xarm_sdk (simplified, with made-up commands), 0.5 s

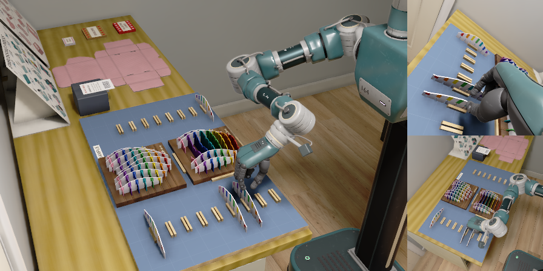R 502 54 95, 12 0 -99, 99 -10 12, 4, tips 15 33 124, 16 60 125, 6 44 74, -10 41 66, -21 39 60. Camera 956 889 947, -29 -75 -59, -93 37 -1
arm.set_servo_cartesian([501.7, 53.6, 94.7, 172.9, -0.6, 84.6])
arm.set_gripper_position(39)
arm.move_thumb(15.4, 32.8, 124.0)
arm.move_index(15.8, 60.5, 125.5)
arm.move_middle(6.1, 43.9, 74.4)
arm.move_ring(-9.6, 40.6, 65.6)
arm.move_little(-21.2, 39.1, 59.6)

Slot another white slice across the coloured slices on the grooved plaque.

arm.set_servo_cartesian([502.5, 52.1, 69.9, 172.7, -0.3, 84.5])
arm.set_gripper_position(0)
arm.move_thumb(14.4, 36.8, 124.0)
arm.move_index(15.8, 55.5, 125.5)
arm.move_middle(6.0, 43.9, 74.5)
arm.move_ring(-9.7, 40.4, 64.8)
arm.move_little(-20.9, 39.2, 59.7)
